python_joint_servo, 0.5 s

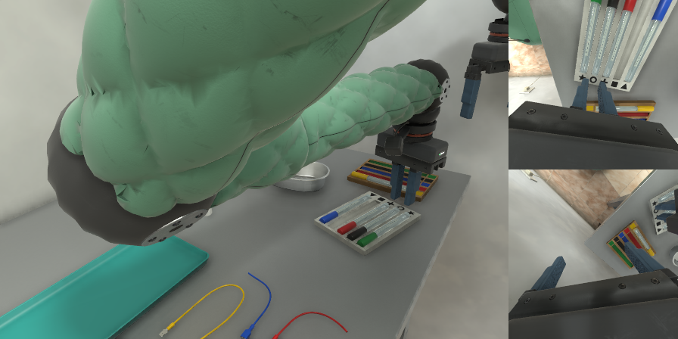R joints 16 25 -28 115 32 -115 38, 613 -183 179, 0 0 -100, 0 100 0, 110. L joints 37 29 -73 102 44 -87 -7, 594 16 41, 0 0 -100, 96 28 0, 19. Torso joints 929. Camera 132 458 405, 85 -27 -45, -33 -94 -6
right.servo_j([0.271, 0.429, -0.492, 2.010, 0.552, -2.000, 0.669])
right.gripper.move(0.110)
left.servo_j([0.653, 0.500, -1.278, 1.773, 0.770, -1.519, -0.114])
left.gripper.move(0.019)
torso.move(0.929)

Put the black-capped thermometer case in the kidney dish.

left.servo_j([0.645, 0.498, -1.283, 1.757, 0.761, -1.503, -0.122])
